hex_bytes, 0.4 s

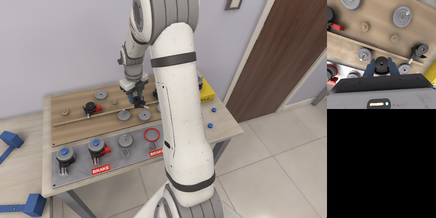R -82 626 588, 1 100 1, 71 -1 71, 36. Base. Camera 1594, 5 76 65, 100 -6 0

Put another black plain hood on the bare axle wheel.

53B4AA77E8157F9D63C50800800800
